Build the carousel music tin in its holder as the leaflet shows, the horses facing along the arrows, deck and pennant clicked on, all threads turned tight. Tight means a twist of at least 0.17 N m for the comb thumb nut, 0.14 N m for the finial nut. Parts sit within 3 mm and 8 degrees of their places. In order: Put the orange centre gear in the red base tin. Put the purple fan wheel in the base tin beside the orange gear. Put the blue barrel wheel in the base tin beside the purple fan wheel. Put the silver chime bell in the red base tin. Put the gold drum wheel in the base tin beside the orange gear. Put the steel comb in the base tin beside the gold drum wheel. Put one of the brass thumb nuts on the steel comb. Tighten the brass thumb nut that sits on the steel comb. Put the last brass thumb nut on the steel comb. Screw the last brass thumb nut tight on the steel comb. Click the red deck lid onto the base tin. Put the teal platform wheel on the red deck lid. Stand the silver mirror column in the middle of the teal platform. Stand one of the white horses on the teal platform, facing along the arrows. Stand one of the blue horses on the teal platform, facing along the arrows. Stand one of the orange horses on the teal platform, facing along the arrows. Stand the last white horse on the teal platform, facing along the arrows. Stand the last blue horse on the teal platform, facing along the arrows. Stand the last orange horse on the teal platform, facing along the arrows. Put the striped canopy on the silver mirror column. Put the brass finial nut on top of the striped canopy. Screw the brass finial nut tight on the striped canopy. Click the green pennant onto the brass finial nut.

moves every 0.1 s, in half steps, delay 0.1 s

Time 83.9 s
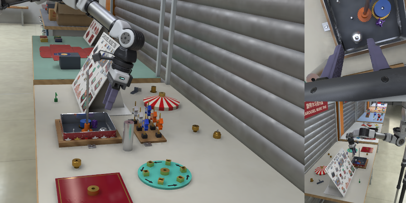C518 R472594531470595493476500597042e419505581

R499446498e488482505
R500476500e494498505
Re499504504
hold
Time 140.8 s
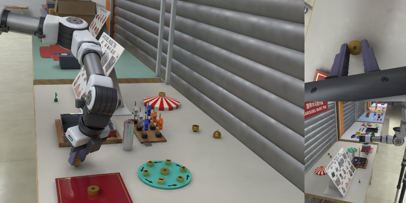C518 R457618476467589532569499573022e443538538

R482448576500510500500
R477454595501514502500
R475464609501516502500
R475472614503518503500
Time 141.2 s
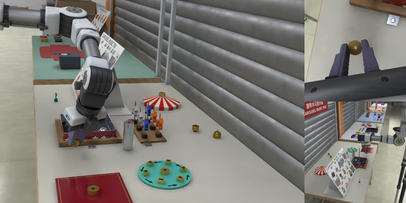C518 R454608490469589534573499568022e440531552

R480484613501520502500e461440576
R482496605501518502500e459442569
R486514583500516500500
R490528555498512499500
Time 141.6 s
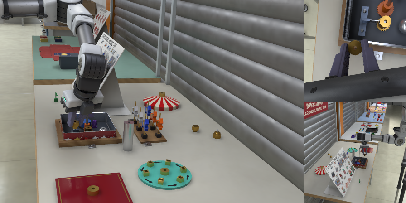C518 R450604512473589538582500558022e432521569

R496530528
R499524510
R500514500
hold
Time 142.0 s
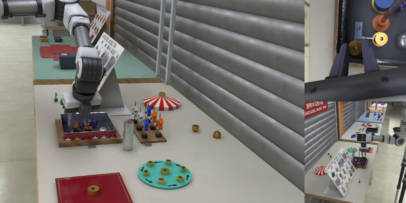C518 R449610520475589539584500553022e429522574

hold
hold
R501502498
R502504499
R503508497
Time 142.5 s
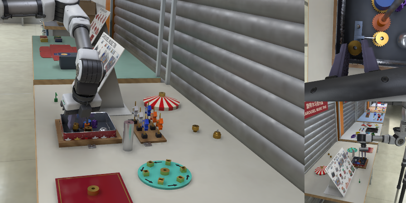C518 R449611519476589539584500554022e429522574

R501514496
R501518498501502498500
R500518500
R500514500
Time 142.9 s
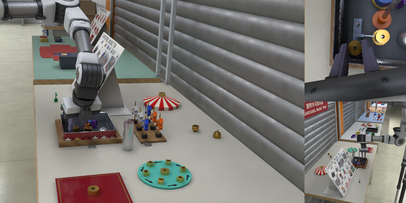C518 R449614519476589539585499553022e430524573

R500510500
R501506498
hold
hold
R502502501500522500500
